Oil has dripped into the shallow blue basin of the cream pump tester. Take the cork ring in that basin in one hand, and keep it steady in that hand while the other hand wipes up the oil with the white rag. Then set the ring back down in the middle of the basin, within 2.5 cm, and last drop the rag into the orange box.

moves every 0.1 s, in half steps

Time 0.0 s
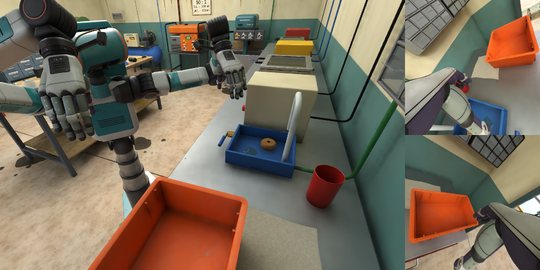C534 R438553340500600500538500407093t515490622i521603619m504605623r487605619l472601598e352537353 L522568415500600500462500593093t515510622i521397619m504395623r487394619l472398598e515576497

hold
R501500502504502501500t500501500r500497500l500498501 L503504503500496500500t500496500i500503501m500504500r500504500l500502501
R507502504508502500500t500513502i500494502m500496501e507494504 L511512505502490499500t500495500i500504501m500505500r500505500l500503502
R513506506516504500500t500501500i500499501m500498500r500499500l500499500e508488508 L522522510503484497500t500495500i500504501m500505500r500505500
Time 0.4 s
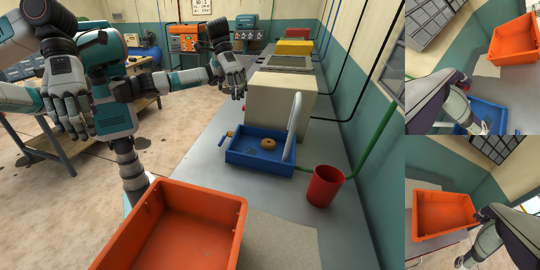C534 R439553340500600505537505407091t515496623i521601620m504603623r488603620l472600599e353536353 L524570415501600501457499590091t515506622i521400620m504399623r488399620l472401600e515577497

R518510509525508500500t500508501i500496501m500497500r500499500l500500501e521492508 L532532513503476495500t500496500m500504500r500504500
R522512510529510502500t501521500i500490502m500493500 L538540514505470495500l500502501
R524512511531510500500t500497499i500501500m500500499e532504503 L541544515507468496500r500501500
R526514511533510501500m500501500e529498508 L543544516506466493500i500501501
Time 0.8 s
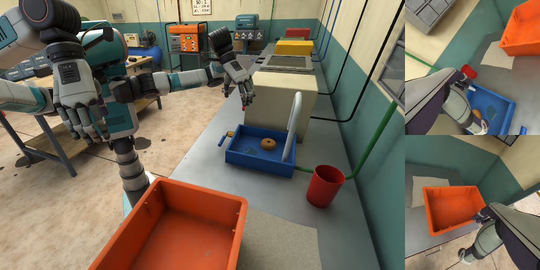C534 R444556343500596527530526408080t515503623i521597621m504600623r488602620l472600600e359536355 L533579419503600506438498578087t515503622i521401620m504402623r488402620l472403601e514580500

R524514513533510501500r500501500e528494510 L543544518506466493500t500499500i500503501m500501500r500501500l500501501
R525514513533510501500e528496510 L543544518506468493500t500499500i500501501m500501500r500500499l501500500
R526514511533510501500e529504506 L543544518506466493500t499500500m499500500r500499500
R524514511531510500500 L543544516506466493500t500501500m500499500r500499500
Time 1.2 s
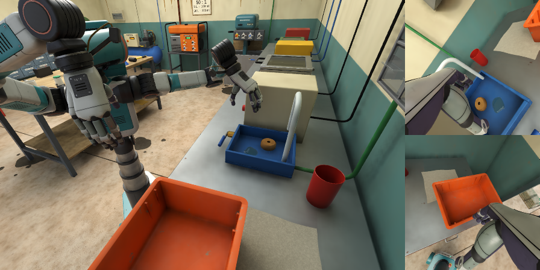C534 R450559347503586551523549416093t515493622i521601620m504602623r488603620l472600600e366535356 L543589423506599511420498559085t515503622i521402621m504402623r488401619l472403601e513583502

R524516513531510500500 L543546516508468494500
R525516513533510501500 L549556517506468493500l499500500
R525516513533510501500 L555568519506470493500
R523516515533510501500 L555576519505474495500e495522505
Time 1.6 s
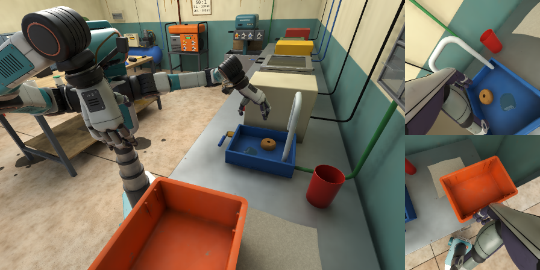C534 R456562350507571570516569429093t515493622i521601620m504602623r488603620l472600600e373541356 L554603427506598518408499539086t515503622i521402621m504402623r488401619l472403601e512584504

R524516513533512501500 L554580517503482497500
R522516512531510502500 L548578513501490496500
R520514512529508502500 L542576513
R516510510523506500500 L533558509500498500500e497518503
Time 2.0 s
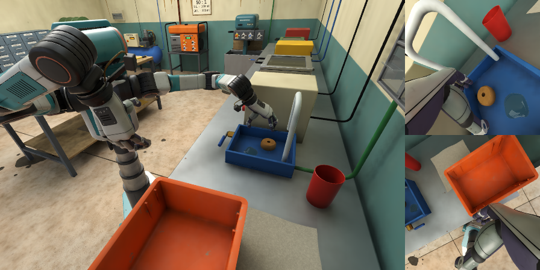C534 R461565353512553584511583446093t515493622i521601620m504602623r488603620l472600600e379546356 L565620429506598520405500532086t515503622i521402621m504402623r488401619l472403601e511588505

R510506509515504500500 L521538508
R505502505508504500500 L512520503
R501498502 L503506503
R499500502
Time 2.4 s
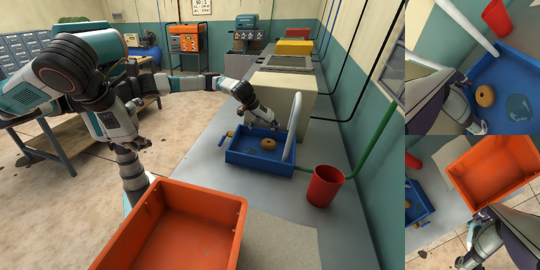C534 R462565354514548586510586450093t515493622i521601620m504602623r488603620l472600600e381549356 L567624430506598520405500532086t515503622i521402621m504402623r488401619l472403601e511590505

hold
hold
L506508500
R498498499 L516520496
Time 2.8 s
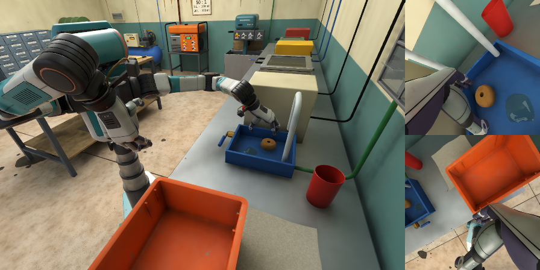C534 R462565354514549586510586450093t515493622i521601620m504602623r488603620l472600600e381549356 L568626430506598520405500532086t515503622i521402621m504402623r488401619l472403601e511590505

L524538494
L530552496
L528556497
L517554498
